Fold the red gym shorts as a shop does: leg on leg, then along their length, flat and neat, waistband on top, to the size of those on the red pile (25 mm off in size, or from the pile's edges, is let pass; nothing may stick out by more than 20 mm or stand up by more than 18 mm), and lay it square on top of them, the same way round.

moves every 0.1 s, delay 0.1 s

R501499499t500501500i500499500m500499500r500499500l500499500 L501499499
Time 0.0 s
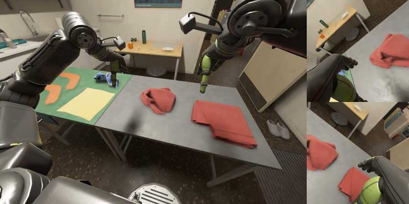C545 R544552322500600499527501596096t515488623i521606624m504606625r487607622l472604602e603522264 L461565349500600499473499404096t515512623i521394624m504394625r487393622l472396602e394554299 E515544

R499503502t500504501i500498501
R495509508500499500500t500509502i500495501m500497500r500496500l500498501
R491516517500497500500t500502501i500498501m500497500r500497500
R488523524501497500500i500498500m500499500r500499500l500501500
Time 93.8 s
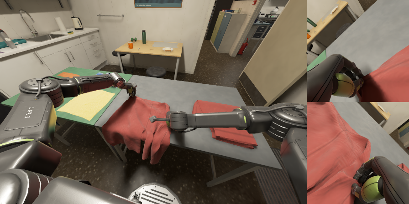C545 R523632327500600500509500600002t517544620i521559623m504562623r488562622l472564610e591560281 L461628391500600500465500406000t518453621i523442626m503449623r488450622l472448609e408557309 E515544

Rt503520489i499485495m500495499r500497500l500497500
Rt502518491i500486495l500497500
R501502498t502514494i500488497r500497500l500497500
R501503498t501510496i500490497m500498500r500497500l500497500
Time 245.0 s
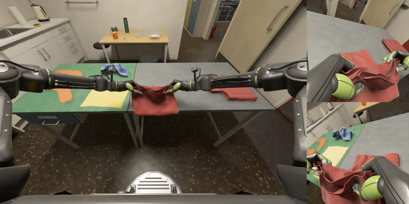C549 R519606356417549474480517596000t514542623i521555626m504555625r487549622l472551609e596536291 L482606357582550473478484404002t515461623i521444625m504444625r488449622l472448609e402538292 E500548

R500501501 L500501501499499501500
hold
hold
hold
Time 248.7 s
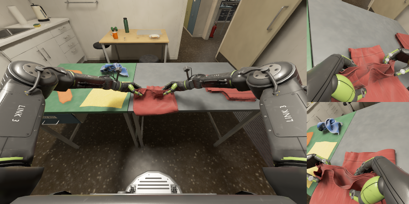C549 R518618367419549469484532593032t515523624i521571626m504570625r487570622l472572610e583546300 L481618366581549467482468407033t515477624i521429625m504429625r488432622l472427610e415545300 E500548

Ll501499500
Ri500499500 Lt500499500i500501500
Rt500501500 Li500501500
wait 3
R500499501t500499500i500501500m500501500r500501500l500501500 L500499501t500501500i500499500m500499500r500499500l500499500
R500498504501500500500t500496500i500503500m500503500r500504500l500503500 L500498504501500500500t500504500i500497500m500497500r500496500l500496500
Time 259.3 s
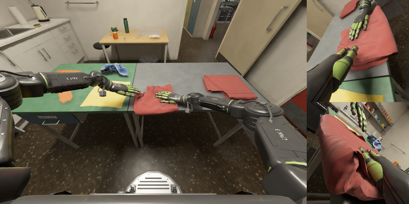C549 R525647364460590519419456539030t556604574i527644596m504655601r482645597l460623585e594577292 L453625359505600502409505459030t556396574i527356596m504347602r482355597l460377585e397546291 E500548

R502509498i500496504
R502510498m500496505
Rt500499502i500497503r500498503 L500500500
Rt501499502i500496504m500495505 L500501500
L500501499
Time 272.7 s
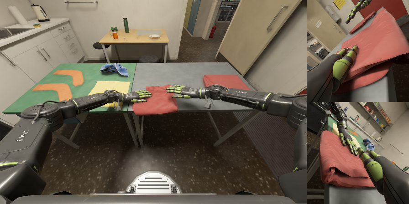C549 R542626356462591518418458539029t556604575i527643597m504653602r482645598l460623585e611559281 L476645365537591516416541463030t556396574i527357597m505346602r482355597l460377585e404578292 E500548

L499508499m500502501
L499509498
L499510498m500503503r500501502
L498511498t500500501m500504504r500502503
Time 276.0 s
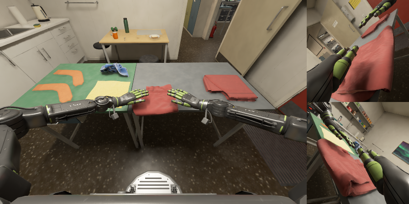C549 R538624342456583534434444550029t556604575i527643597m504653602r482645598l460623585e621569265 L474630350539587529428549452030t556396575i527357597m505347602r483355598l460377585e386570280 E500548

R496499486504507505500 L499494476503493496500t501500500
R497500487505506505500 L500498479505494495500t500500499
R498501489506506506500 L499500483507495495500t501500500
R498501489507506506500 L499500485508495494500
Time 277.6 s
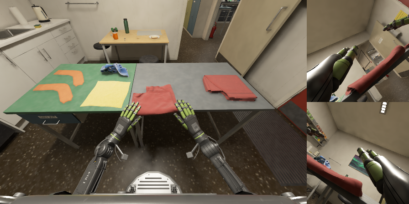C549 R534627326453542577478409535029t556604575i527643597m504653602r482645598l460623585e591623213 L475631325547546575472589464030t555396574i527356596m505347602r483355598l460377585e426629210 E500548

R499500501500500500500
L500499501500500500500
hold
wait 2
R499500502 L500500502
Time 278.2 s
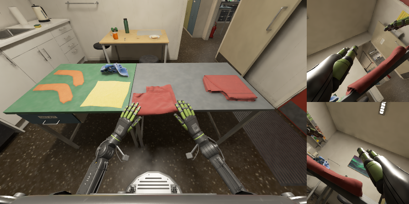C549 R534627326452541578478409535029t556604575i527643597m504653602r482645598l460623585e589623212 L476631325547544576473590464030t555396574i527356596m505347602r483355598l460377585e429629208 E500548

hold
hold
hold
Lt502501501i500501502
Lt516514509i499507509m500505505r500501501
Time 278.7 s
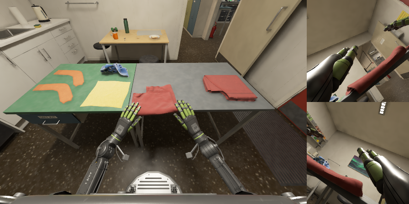C549 R534627326452541578478409535029t556604575i527643597m504653602r482645598l460623585e589623212 L476631325547544576473590464030t555396574i527356596m505347602r483355598l460377585e429630209 E500548

Lt522542526i497520518m499514512r501508508l501502503
Lt506571542i495529522m499530519r503521517l504507509
Lt467589542i496528518m499539517r504527519l508512513
Lt445577525m500529511r504528515l509513512
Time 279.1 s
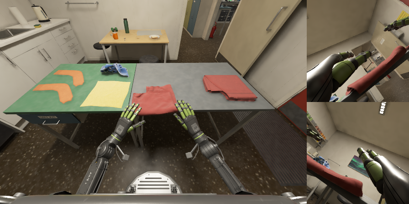C549 R534627326452541578478409535029t556604575i527643597m504653602r482645598l460623585e589623212 L476631325547544576473590464050t576433599i524375614m504362615r484364606l462379588e429630209 E500548

Lt454549508i499510505m500517504r502519508
Lt476524498l504506504
Lt487509498l502504503
Rr500502498
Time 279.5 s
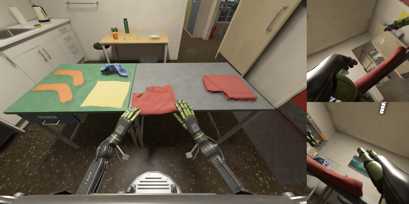C549 R534627326452541578478409535029t556604575i527643597m504653602r482645598l460623585e589623212 L476631325547544576473590464096t523509624i521394624m504392625r487393622l471393600e429630209 E500548

Rt504497501i500498502
Rt518482510i498490511m500493507r500499500l500500501
Rt522454529i496477521m500481516r502491509l502496505
Rt501426543i495468523m500465520r504477518l506489512
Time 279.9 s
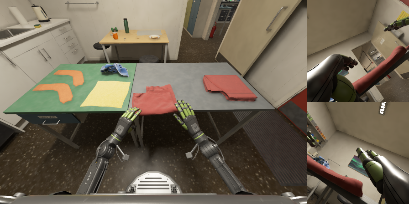C549 R534627326452541578478409535031t561600577i526640600m504652604r482645598l460623585e589623212 L476631325547544576473590464096t515512623i521394624m504393625r487393622l472395602e429630209 E500548

Rt459411541i497476515m500465516r504471519l509488513
Rt443426523i498484508m500476508r503476513l509487511
Rt456458506m500487502l505493505
Rt480479497r501492502l503494504
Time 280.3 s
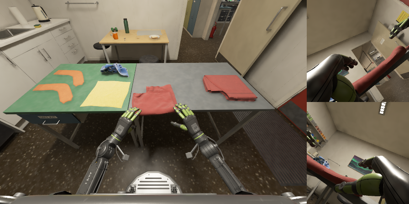C549 R534627326452541578478409535087t540508626i521608624m504613625r487615620l469610598e589623212 L476631325547544576473590464096t515512623i521394624m504393625r487393622l472395602e429630209 E500548

Rt489492498
hold
Rr500499500
hold
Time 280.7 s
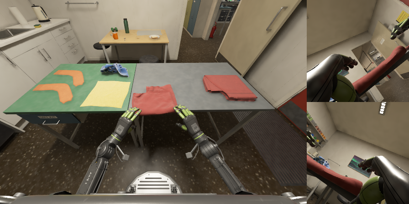C549 R534627326452541578478409535096t516488623i521606624m504607625r488607622l472602604e589623212 L476631325547544576473590464096t515512623i521394624m504393625r487393622l472395602e429630209 E500548

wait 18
R499500503t500503501i500497501m500496500r500497500l499501500 L500500503t500497501i500503501m500504500r500503500l500502501
R498501506t500505501i500495501m500494500r500495500l500499501 L501501506t500495502i500505502m500506500r500505500l500504502e498501506
R498501509t500510503i500495502m500498501 L501501509500500499500i500505501e497502509
R497501511t500504500i500496500m500496500r500496500l500497501 L502500511t500495501i500503501m500499500r500505500l500504502e498502511
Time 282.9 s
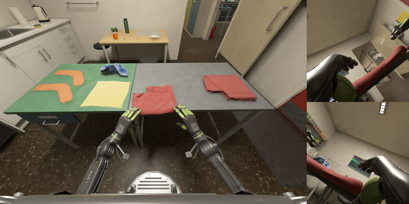C549 R533627327452541578478409535096t515490624i521603625m504603625r488604622l472602603e589624214 L476631326547544576473590464096t515510624i521397625m504397625r488396622l472398603e429630210 E500548

R496502512t500507501i500496501 L502500513501500499500t500489502i500505501m500499500e501503512
R497502512t500501500i500497500m500496500r500496500l500498501 L502501512t500496500i500504500m500505500r500505500l500504502e503503512
R497501512t500502500m500499500 L502500512500499498500t500498500m500504500e504503511
R497501512t500508501i500496500m500498500r500496500l499500500 L502500512t500500499i500501499m500505500r500504500l500504502e505502511
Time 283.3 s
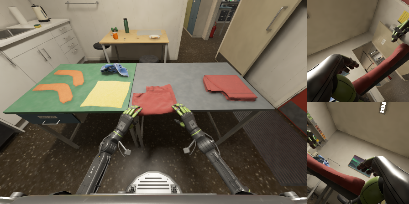C549 R532628332452541578478409535086t515498625i521598626m504600625r488600622l473596606e588625218 L477631331548543576475590465085t515501626i521403626m504398625r488402622l472402605e429631215 E500548

R496501511t500499500i500501500m500499500r500497500 L502500512501500499500t500498499i500503499m500505500r500504500
R496502511t500505500i500498500m500497500r500496500l500498501 L502500512501500499500i500504500r500505500l501504502
R497502512t500499499i500498499m499495500 L502501512500500499500t500497500i500505500m500505500r500504500
R497501511t500500499m499495500r500497500 L502500511500500499500t500496500i500504500m500505500r500503500l500503501
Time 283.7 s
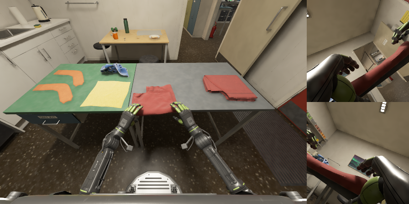C549 R531629337452541578478409535082t515500625i521596626m505598625r488595622l472594607e586626223 L478632337549541577477591466079t515500624i521407625m504405625r488407622l472406607e432632220 E500548

R498500508t500499499i500498499m500496500 L502500508500500499500i500501500m500501500
R499501505500501501500t500505500i500498500 L501500505t500490500i500504500m500501500
Rt500499500 Lt500499500i500501500
R499499500t500499500 Lt500493500i500505500m500503500
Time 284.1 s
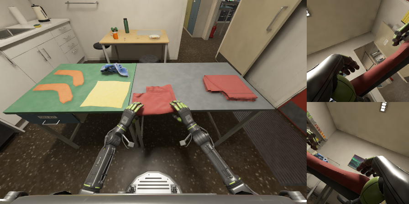C549 R530630341453541578479409535075t515502625i521592625m504592625r488592622l473594607e585627227 L479632340549541577478591466070t515495624i521410625m504408625r488410622l472409608e433633224 E500548

Rt500498500 Lt500504500i500499500m500502500
hold
hold
hold
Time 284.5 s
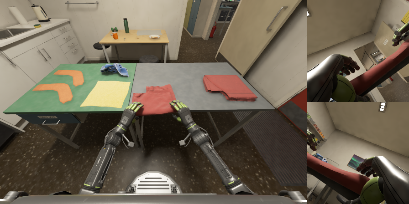C549 R530630341453541578479409535075t515501625i521591625m504592625r488592622l473594607e585627227 L479632340549541577478591466069t515495625i521411625m504410625r488410622l472409608e433633224 E500548

R500499500t500502500i500498500m500499500r500499500l500499501 L500498500t500497500i500502500m500501500r500502500l500501500
R499499501t500509500i500495500m500497500r500497500l500498501 L500498501t500491500i500504500m500502500r500503500l500502501
R499498502t500503500i500497500m500499500 L500498502t500496500i500502500
Rt500513500i500492500m500495500r500497500l500498501 L501498502t500488499i500507500m500505499r500503500l500502501
R499498501500499499500t500502500i500498500m500499500 L501497501t500502500i500501500m500502500l500501500
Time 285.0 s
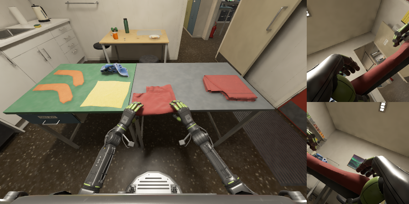C549 R530630341453541578479409535067t515507625i521588625m504590625r488590622l472592608e584627227 L479632341549541577478591466062t515490625i521414625m504412625r488412622l472410609e433632224 E500548

R499498501t500499500m500497500r500497500l500497501 L500497501t500501500r500504500l501504500
R499498501i500502500 L500497501t500505500i500499500m500501500r500502500l500500499
Rt500498500i500499500m499500500r500497500l500497500 Lt500501500m499500500r500504500l500501499
R499498501t500506500i500496500m500499500l500498500 L500497501t500494500i500503500m500501500r500505500l499502499
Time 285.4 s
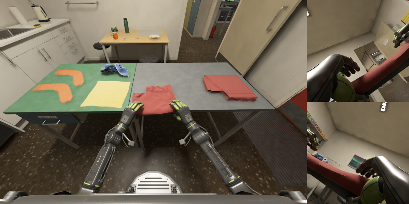C549 R530629342452541578478409535063t515508625i521585625m504587625r488587622l472589609e585627228 L480631341549541577478591465060t515490624i521416625m504414625r488416622l473416611e432632225 E500548

R499498501t500503500i500497500m500495500r500497500l500497500 L500497501t500497500i500503500m500504500r500503500l499498499
R499498501t500505500i500497500m500497500 L500497501t500491500i500504500m500503500r500503500l499502498
R499497500t501513498i500492499m500494499r500496500l500497500 L500498500t500499500i500503500m500504500r500501500l500499499
Rt500503499i500498500m500499500 L500497500t500494500i500503500m500501500r500504500l500505499
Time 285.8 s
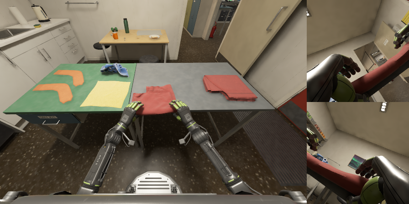C549 R529629342452541578478409535057t515512625i521582625m504584625r488584622l473585609e585627229 L480630342549541577478591466053t515486624i521419625m504417625r488420622l472417610e431632225 E500548

R500498500t500511499i500493500m500495500r500492500l500493500 L500497500t501487498i500508499m500504499r500504500l500504500
R500497500t499497501i500501501r500497500l500498500 L500497500t500497500i500502500m500501500r500504500l500505500
R499497500t499499500i500499500m500495500r500497500l500497500 L500497499t500491498i500506499m500505499r500504500l500504500
R499497500t499501500i500499500m500499500r500495500l500495500 L500497500t500486497i500508499m500507500r500504500l500504500
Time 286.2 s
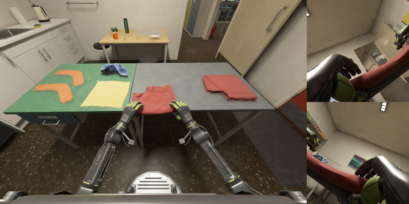C549 R529628342452541578478409535044t516519624i521576625m504580625r488578622l473580609e586627229 L480629342549541577478591465039t516477624i521425625m504421625r488424622l472422609e431632226 E500548

Ri500497500m500495500r500496500l500496500 L500498500t501485497i500509499r500504500l500503500
R500498499t500504500m500499500r500495500l500495500 L500497500t501480494i500511498m500507499r500504500l500504500
R500497500t501512498i500494499m500497500r500497500l500497500 L500497500t500489497i500507499m500506499r500505500l500505500
R499497500t501522495i500489498m500495499r500496500l500496500 L500497500t501487496i500510498m500508499r500506500l500506500
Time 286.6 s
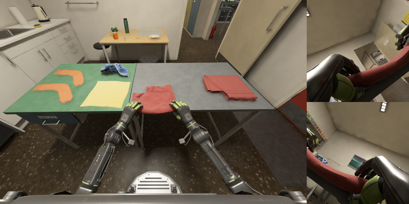C549 R529627342452541578478409535042t515518624i521575625m504576625r488574622l472576609e586626229 L480628342549541577478591466021t516465622i521433624m504427625r488428622l472426609e430632226 E500548

R499497501t501524494i500488498m500493499l500497500 L500497500t501490497l500505500
R499498502t501524492i500487497m500492498r500496500l500496500 L499497500t501488496i499509498m500506499r500504500l500504500
R499499502t501510497i500492498m500494499r500495500l500495500 L499498500t501487495i499510497m500505499r500504500l500504500
Rt500499501i500497500m500497500r500494500l500495500 Lt501486494i499511497m501505499r500504500l500504500
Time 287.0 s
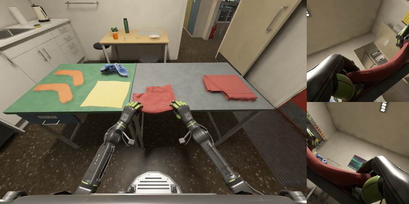C549 R529626342452541578478409535011t516540620i521563624m504569624r488569622l472571609e586626229 L480627342549541577478591466006t517457620i521438624m504435624r488435622l472433609e429632226 E500548

Rl500495500 Lt501487495m501505499r500504500
Rt500500501i500497500m500499501r500496500 Lt501490496i500510497m500504499l501503500
Ri500496499m500498500l500497500 Lt501493498i500509498m500503500r500503500
Rt500503500i500496499r500498500 Lt500497499i500507499m500501500l500502500
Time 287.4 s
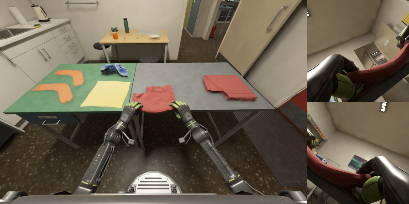C549 R529626343452541578478409535011t516538621i521562624m504566624r488563622l472565609e586626229 L480627342549541577478591466004t516457621i520438624m504438624r488439622l472437609e429632226 E500548

Rt500504499i500496499m500498500r500498500l500498500 Lt499500500i500505499
Rt500503499 Lt499501501i500504499m500501500r500502499l500502500
Rr500498500l500498500 L499499499t499502501i500503499m500500501
Rt500501500i500497500m500499500 Lt499502501i500501500
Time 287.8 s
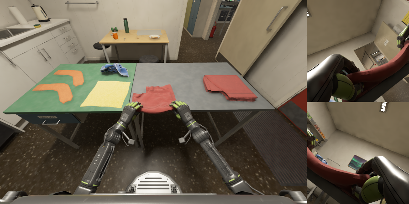C549 R529626342452541578478409535009t516539621i521561624m504564624r488561622l472563609e586626229 L480627342549541577478591466008t516461622i521439625m504438624r488441622l472440609e429632226 E500548

Lt500502501r500502500
Rt500500501 L500499500
Rr500499500l501499500 Ll500501500
Rr500498500
Rt500506498i500496499m500498500l500498500 Lt500490497i500506499m500503499
Rt501509497i500494498m500497499 Lt502480492i500511496m500506497
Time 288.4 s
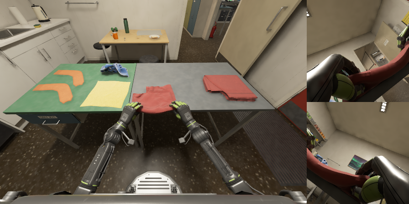C549 R529626342452541578478409535010t516536623i521560625m504563624r488559622l473561609e586626229 L480627341549541577478591466011t516464624i521439625m504438625r488443622l472441609e429632226 E500548

Lt503473487i499515494m500508496r500501500
Rm500498500r500499500 Lt503474488i499515494m500507497l500501500
Lr500502500
hold
Rt500508498r500499499 Ll500501500
Ri499494499 Lt503475488i500516494r500502499
Rm500498499r500499500l500499500 Lm500506498
Rt500508497i499493498r500498500
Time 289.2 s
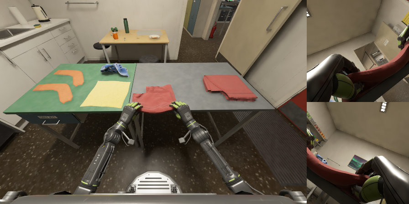C549 R529626343452541578478409535007t516539623i521560625m504561625r488558622l472559609e586626229 L480627341549541577478591466003t516459623i521441625m504441624r488443622l472443609e429632226 E500548

Rt500509497i500492497m500497499l501498500 Lr500502500l500501500
Ri500492498 Lm501507498
Lt503474488
Li498517494
Rr500498500 Lm500507497r500502499
Lt502474487r500503499l500501500
Lt503473487i499518493
Rl500499500 Lm500507497
hold
Rm500497500
hold
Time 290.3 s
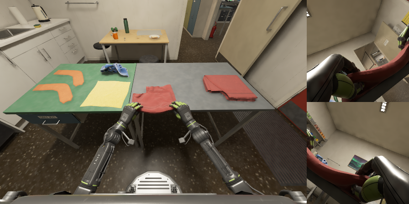C549 R529626343452541578478409535006t516538623i521559626m504560625r488556622l473556609e586626229 L480627341549541577478591466003t516460623i521441625m504442625r487445622l472445609e429632226 E500548

Rm500497499
Rt500511497i499492498r500498499
hold
Ri500492497
R500497501499500500500t501512496i500491497m500497499r500498500l500499500 L500497501498500499500
R500494503496500500500m500496499 L500494503496500499500
R499490506493500500500 L500489505493500500500
R499486507491500500500 L500485507491500500500
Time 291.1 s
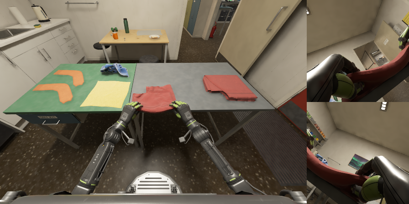C549 R529625343452543577478410537006t516538624i521559626m504559625r487555622l473556609e588626230 L480626342549543576479590463003t516460623i521441625m504442625r487445622l472445609e425631227 E500548

R500484507489500500500r500498499 L499483507490500500500
R500483507489500500500i499490497 L499483507489500499500
R500482506489500500500l500499500 L498483506488500500500
R500481505489500500500 L499482504489500500500
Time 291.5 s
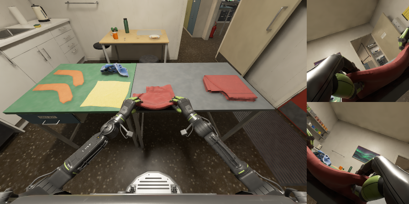C549 R529620346452554569479417551006t516538624i521559626m504558625r487554622l473555609e597619238 L480619345550554568479584450003t516460623i521441625m504442625r487445622l472445609e400618244 E500548

R500480503490500500500 L499481503489500500500
R500479501490500500500t501514495m501496499 L499480502489500500500
R500480501489500500500t501513496 L499480501489500501500m501507497
R500480500489500500500t501516494i500489496 L500481500489501500500e487464523
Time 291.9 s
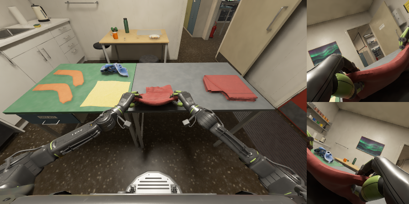C549 R529612347453565559479426564006t516538624i521558626m504558625r487554622l473554609e607609248 L479612346549565558479574436003t516460623i521442625m504442625r487445622l472445609e388601258 E500548

R500480500490500500500t501515495i500490497r500498500 L500480499489501500500
R500479499490500500500 L500479499489500500500
R500478499489499500500t501514495 L500478500489500500500
R500478500489499500500t501517494i499489496m500496498l500499500 L500478500489500500500
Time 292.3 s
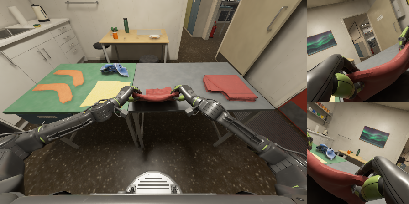C549 R529604348453574548480438576006t516537624i521558626m504557625r487554622l473554609e612598256 L479604346549574546478562425003t516460623i521441625m504442625r487445622l472445609e383586267 E500548

R500477500489500500500t501521492i499487495m500495498r501498499 L500478500489500500500
R500477500489500500500 L500478500489500500500l500501500
R500477500490500500500 L500477500489500500500
R500478500490500500500t502524490i499486494m500494497 L500478500489500500500
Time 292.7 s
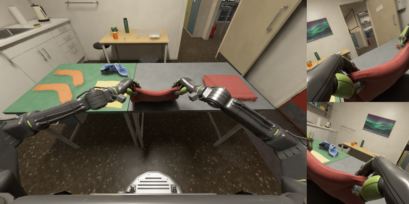C549 R529595347452581534480452585005t516537624i521557626m504557625r487553622l472553609e614588264 L479595346549581533478548415003t516460623i521441625m504442625r487445622l472445609e382574273 E500548

R500478500489500500500t501518493i499489496m500496498 L500478500489501500500e500474509
R500478500489500500500t501516495i499490497 L500478500490501500500
R499478498491499500500t501517494m500497499 L499478499491500500500
R500478495492499500500t501515495i499491497 L500478495491500500500
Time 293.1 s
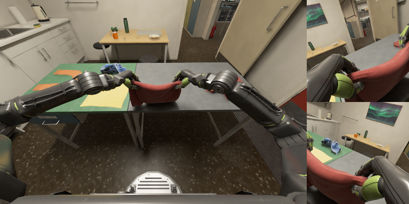C549 R529586347452585521480466592005t516537624i521557626m504557625r488553622l472553609e613581271 L479586347549585520477534409003t516460623i521441625m504442625r487445622l472446609e383564277 E500548

R500478492493500500500t501516495r500498500l500499500 L500478492492500500500
R500478491493500500500i499491497m500496499 L500479490493500500500
R500480489493500500500 L500481489494500500500
R500481487494500500500i499490496r500497499 L500481488494500500500
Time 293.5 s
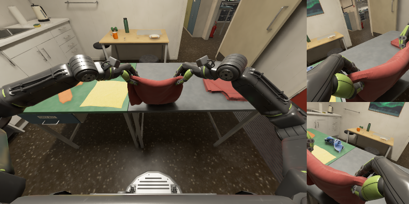C549 R529577344452587510480477595005t515536625i521557626m504557625r487553623l472553609e612575276 L479577343549587509477522405003t516460623i521441625m504442625r487445622l472446609e384558279 E500548

R500482486494500500500t501517494 L500482486493500500500
R500483485494500500500 L500483485493500500500
R500484484493500500500i500490497 L500484484494500500500
R500485484493500499500 L499485483494500500500
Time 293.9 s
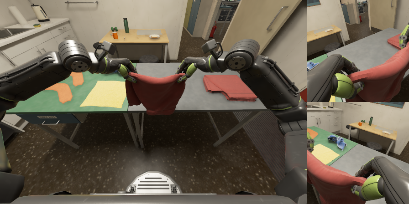C549 R529570338451587502480487597005t515536625i520557626m504556625r487552622l472552609e612571278 L479570338549587500478513403003t516460623i521441625m504442625r487445622l472446609e384553279 E500548

R500486483493500499500t502520493i500488496m500495498 L499487483493500500500
R500488481493500500500t502518493i499489496l500499500e503488500 L500488482493500500500
R500490481494500500500e503490499 L500489481494501500500
R500490480495500500500 L500490480494501500500
